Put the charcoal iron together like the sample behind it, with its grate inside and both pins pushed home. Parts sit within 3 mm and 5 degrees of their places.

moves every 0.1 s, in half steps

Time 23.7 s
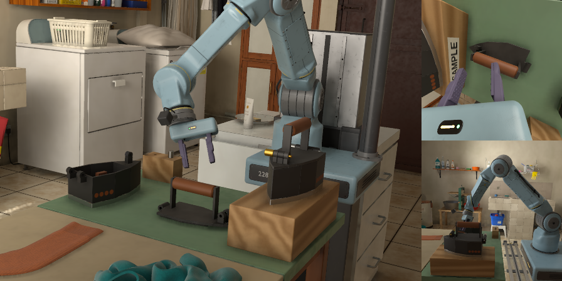C513 R493589558524586455404527501048e537489600

R512498496482438527500
R502498501476416543500
R497500501474410548500
R498500499477410547500
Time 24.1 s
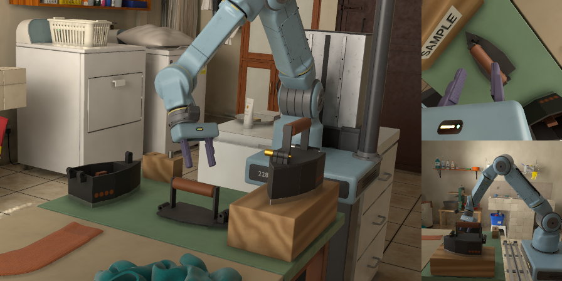C513 R494589557525586455419493442048e533487605

R500500500476408549500
R500500500480430538500
R500500500490466518500
hold
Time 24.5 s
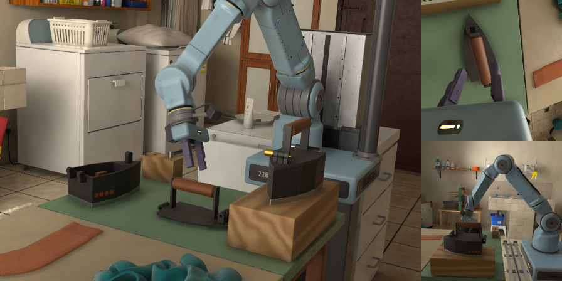C513 R494589557525586455452470417048e529485609

hold
R499518502503500499500
R499538502
R501548498502500501500
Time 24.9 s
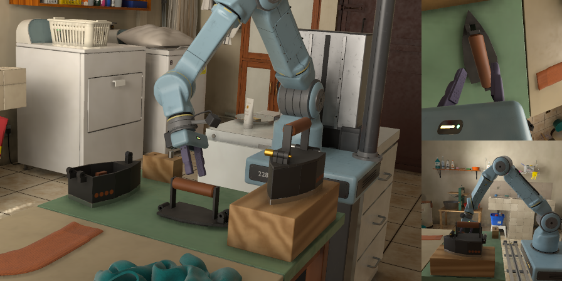C513 R493594557525586456452471417048e527487608

R504544495
R506538494
R507530492
R506518494
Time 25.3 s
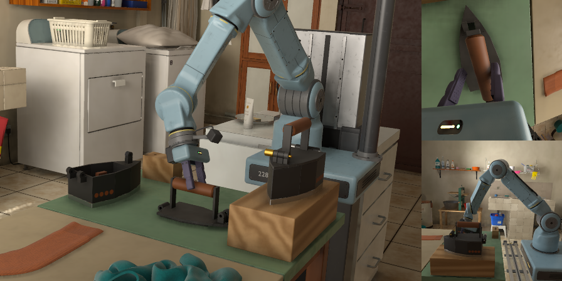C513 R495602556525586456452471417048e525492604

R504510495
R503506499
hold
hold
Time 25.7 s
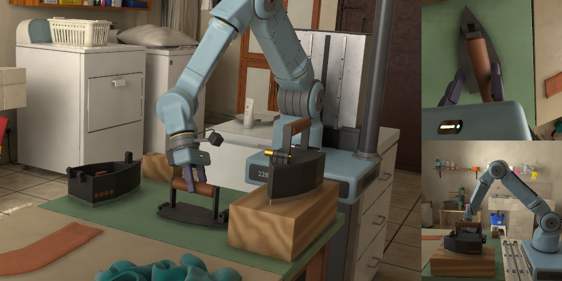C513 R495603555525586456452471417048e525493603

R500498500500500500460
R500500500500500500460
R500500500500500500460
R500500500500500500462
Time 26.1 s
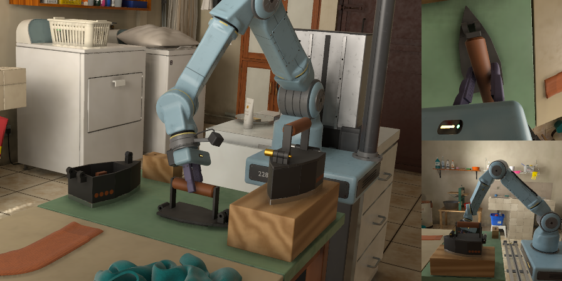C513 R495603555525586456452471417028e525493603

hold
hold
hold
hold
R500494500
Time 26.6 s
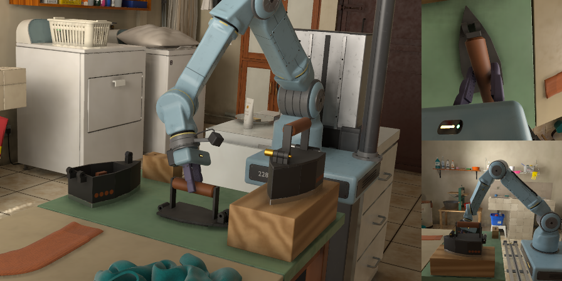C513 R495603555525586456453471417027e525493603

R500486500
R500474500
R497466501500498500500
R490454503500490500500
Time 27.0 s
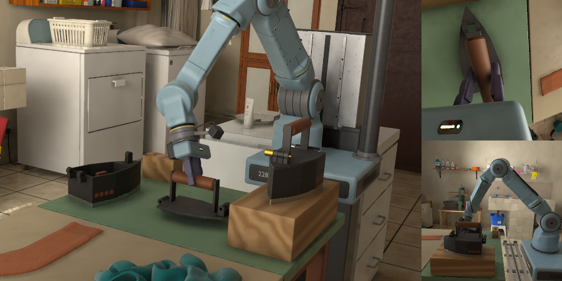C513 R495598556525586457454471416027e526491605

R485450505500480500500
R478460509500470500500
R471474509500464500500
R469480510500464500500
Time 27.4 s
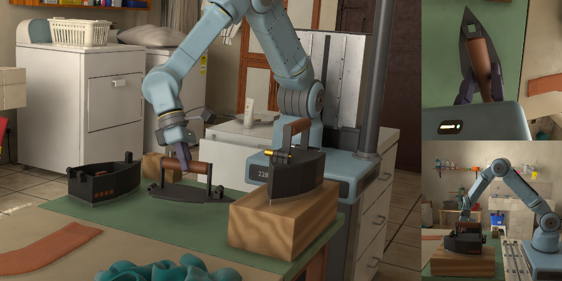C513 R490591557535586464474472408027e524490608

R471480511498464499500
R473478512501464498500
R473478512501464498500
R473480512500466500500
